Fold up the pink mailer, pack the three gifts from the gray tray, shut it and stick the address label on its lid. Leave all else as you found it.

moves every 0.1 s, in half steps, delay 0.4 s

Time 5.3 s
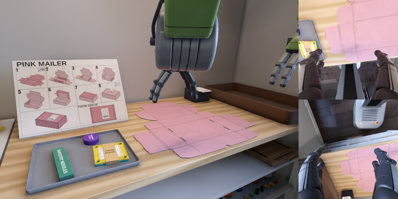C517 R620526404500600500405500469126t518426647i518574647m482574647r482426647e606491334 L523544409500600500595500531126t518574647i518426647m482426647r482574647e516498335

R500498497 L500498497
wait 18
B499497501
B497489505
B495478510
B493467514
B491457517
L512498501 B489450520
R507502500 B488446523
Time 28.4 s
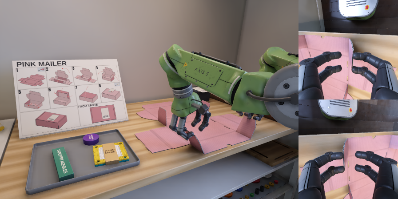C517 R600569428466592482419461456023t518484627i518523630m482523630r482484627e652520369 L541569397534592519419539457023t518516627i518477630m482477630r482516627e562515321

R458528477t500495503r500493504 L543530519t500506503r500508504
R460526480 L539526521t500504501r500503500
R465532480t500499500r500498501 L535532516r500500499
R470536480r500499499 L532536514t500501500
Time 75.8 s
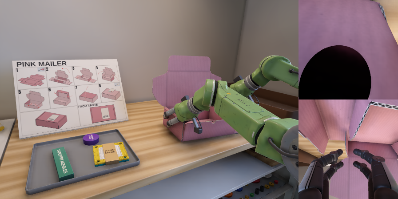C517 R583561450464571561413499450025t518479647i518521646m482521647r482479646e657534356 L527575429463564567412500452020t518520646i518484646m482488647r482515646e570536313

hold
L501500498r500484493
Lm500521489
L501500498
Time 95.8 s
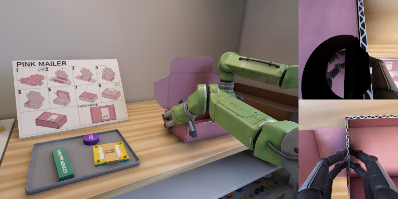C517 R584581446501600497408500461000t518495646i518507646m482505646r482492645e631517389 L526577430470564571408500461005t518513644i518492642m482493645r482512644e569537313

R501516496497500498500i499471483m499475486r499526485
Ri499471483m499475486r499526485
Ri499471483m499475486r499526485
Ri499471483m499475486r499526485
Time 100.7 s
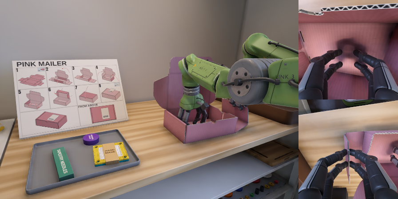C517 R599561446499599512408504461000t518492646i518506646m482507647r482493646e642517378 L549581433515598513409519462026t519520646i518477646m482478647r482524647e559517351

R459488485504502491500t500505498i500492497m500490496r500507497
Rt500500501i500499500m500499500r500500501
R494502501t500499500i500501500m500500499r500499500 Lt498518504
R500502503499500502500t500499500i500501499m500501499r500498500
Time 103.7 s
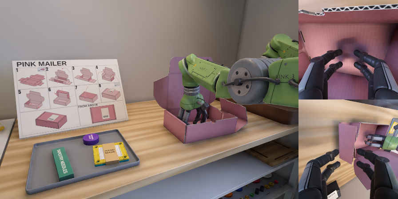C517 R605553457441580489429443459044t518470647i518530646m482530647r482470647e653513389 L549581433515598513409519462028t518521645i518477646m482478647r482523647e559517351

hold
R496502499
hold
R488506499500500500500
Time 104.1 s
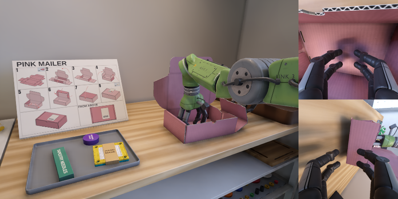C517 R607571462421558477452420464044t518470647i518530646m482530647r482470647e658519401 L549581433515598513409519462028t519521645i518477646m482478647r482523647e559517351

R472514494499498502500
R461516489496498502500
R458514489
R459510488499500502500
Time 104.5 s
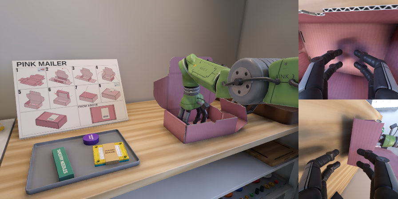C517 R607571462421558478452420464044t518470647i518530646m482530647r482470647e657520400 L549581433515598513409519462028t518521645i518477646m482478647r482523647e559517351

R456506485
R461494486
R470478490502502497500
R474472491505502489500 Lt499517505
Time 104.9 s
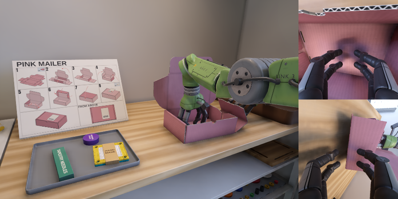C517 R599573459421556476453419464044t518470647i518530646m482530647r482470647e655521399 L549581433515598513409519462028t518521645i518477646m482478647r482523647e559517351

R470474490507502483500i500501501
R465478490508504479500
R464480488509504474500
R464484488510504473500i500499500
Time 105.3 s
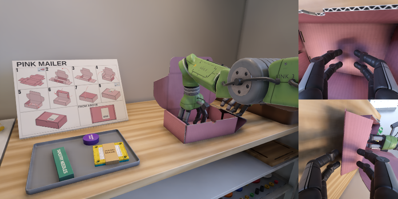C517 R593571456421557477453420464044t518470647i518530646m482530647r482470647e653522396 L549581433515598513409519462028t518521645i518477646m482478647r482523647e559517351

R464488488511506471500r500503500
R467494488511506471500
R470498490511504471500
R473502493514506473500r500504499
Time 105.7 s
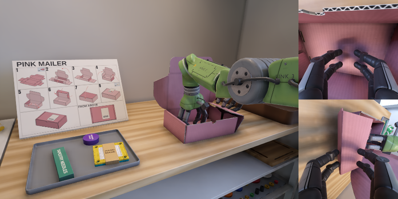C517 R586566454431570483440431461045t518470647i518531647m482530647r482468647e649520390 L549581433515598513409519462028t519521645i518477646m482478647r482523647e559517351

R478510493521506478500r500504499
R485516494526506482500t501502499r500504499
R489524495528506488500
R494526495530504492500t500503499i500495499m500496499r500504499 Lt498517505
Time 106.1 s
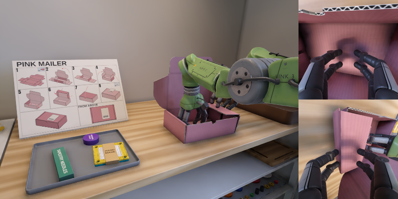C517 R580565451447585493425449458045t518469647i518530647m482530647r482468647e644519386 L549581433515598513409519462028t519521645i518477646m482478647r482523647e559517351

R498524496532504496500t500506499i500490498m500490498r500509499
R498522496533506499500
R498524496532506501500t500506499i500492498m500492498r500509498
R498524496532506501500t500507499i500493499m500494499r500511498
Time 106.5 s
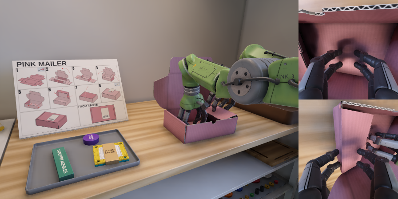C517 R577568450459590514417470454044t519470646i518530647m482530647r482471646e644524376 L549581433515598513409519462028t519521645i518477646m482478647r482523647e559517351

R495524496532506501500t500509499i500493499m500493499r500513497
R495524496532508501500i500494499m500494498
R495524496530508502500t500504499i500499500m500499500r500507498
R494522498526506502500t500508498i500495499m500496499r500513496 Lt499516505
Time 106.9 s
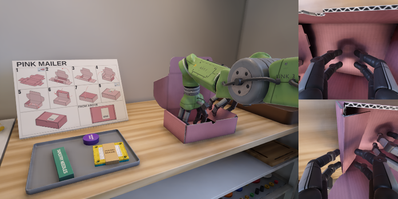C517 R578571450461584538414482452031t519475646i518522645m482519644r482475646e649530366 L549581433515598513409519462028t518521646i518477646m482478647r482523647e559517351

R496518499514504501500t500510497i500493498m500494498r500515495
R496512502507504500500t500512496i500489497m500490497r500519494
R498512503504504498500t500512496i500488496m500492497r500519493
R496512505504504498500t500512496i500486495m500494497r500519493
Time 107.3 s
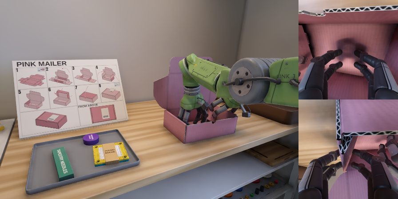C517 R578574450463572558412493454024t519478646i518518645m482514643r482478645e654534358 L549581433515598513409519462028t518521646i518477646m482478647r482523647e559517351

R496512505504504498500m500495498
R498510506506504499500
R500510507506504499500 Lt499516504
R500510507505504496500
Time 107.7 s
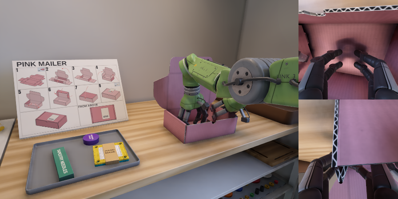C517 R579574451465569564410496456019t518482645i518517644m482507641r482482645e655535357 L549581433515598513409519462028t518521646i518477646m482478647r482523647e559517351

R501510508505504496500t500508498i500486496m500493497r500515494
R500514510504504498500
R501520508503502500500m500491496 Lt500516504
R501528508
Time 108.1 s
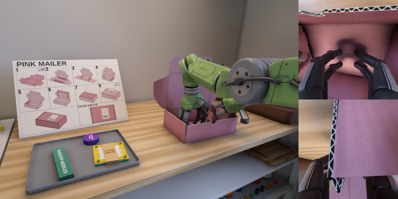C517 R579574451468566568409498458017t518484644i518517644m482508642r482484645e655536357 L549581433515598514409519462027t518521646i518477646m482478647r482523647e559517351

R503534510
R504538508 Lt500516505
R504542508t500507497i500487495m500495498
R504546508
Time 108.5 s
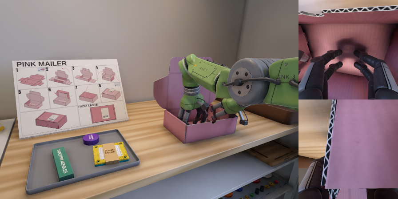C517 R579575451470564570408500460016t518484644i518516644m482508642r482484644e655536356 L549581433515598514409520462027t518520645i518477646m482478647r482523647e559517351

R504546505
R504546505
hold
R505544504
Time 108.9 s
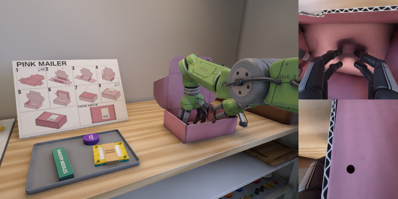C517 R579576452469563571408500460011t518485644i518512643m482508641r482486644e655537356 L549581433515598514409520463027t518521645i518477646m482478647r482523647e559517351

hold
hold
hold
R505546504 Lt501516504
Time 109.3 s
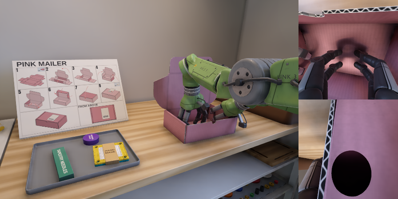C517 R579577452471564571408500461008t518486644i518509642m482508641r482486643e655537357 L549581433515598514409520463028t518521646i518477646m482478647r482523647e559517351

R505550506
R505556506
R506558505
R506562505i500495499r500512496
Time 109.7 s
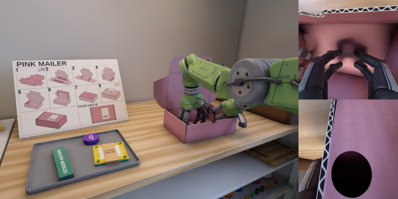C517 R579578452471565570408501461007t518486644i518509642m482508641r482486643e654537357 L549581433515598514409520463028t518521646i518477646m482478647r482523647e559517351

R507564508
R507564508
Ri500495498
hold
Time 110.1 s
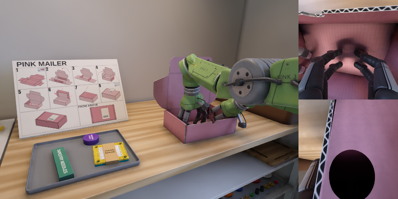C517 R579578452472566570407501462005t518486644i518507641m482507641r482486643e654537358 L549581433515598515409520463028t518521646i518477646m482478647r482523647e559517351

hold
R504532508 Lt500515504
R501512508t500505498i500497498m500497499r500510497
R500506507t500502499i500498499m500499499r500503499
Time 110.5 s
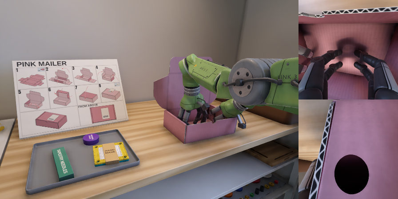C517 R579579452473567569407501462005t518485644i518506642m482507641r482486644e653537358 L549581433515598515409520463028t518521646i518477646m482478647r482523647e559518351

R500504507t500499500i500500499m500500499r500499500 L504526495t500516505
R500502507t500498500i500501500m500501500r500499500 L504494495
R500500507t500498500i500502500m500502500r500499500 L502458494
R502492504t500498500i500502500m500502500r500498499 L501426496t500510502
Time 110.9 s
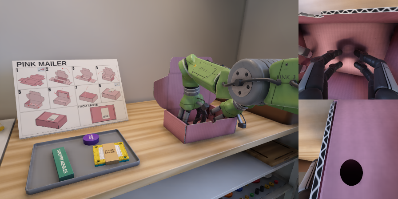C517 R580579452473567569407502462006t518485644i518507642m482507641r482486644e654537358 L549582433515598514409520462027t519520645i518477646m482478647r482523647e559518351

R504478498499498502500t500494501i500508502m500508502r500494501 L503410492502500501500t500493498
R505452494485498494500t500494502i500513504m500512504r500493502 L512420474493500510500t500489497
R503434492468500486500t500494502i500513504m500513504r500493502 L521436458485498517500t500490497
R502428494457500484500t500496501i500510502m500510503r500495501 L525452449480498520500t500495499
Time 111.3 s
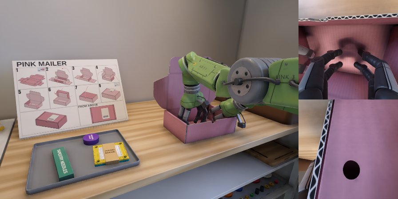C517 R579578453471565570408501461009t518483644i518508642m482509641r482484644e654537357 L549578433516598513410520462041t519534650i518477646m482478647r482523647e560516350

R501432496454500481500i500506501m500506502r500497501 L525464449480498520500
R501438498454498481500t500498501e464462543 L515480466488498513500e515490493
R508442499456498483500m500502501e470476540 L505492486494500505500e504500501
R529446501455492484500r500499500
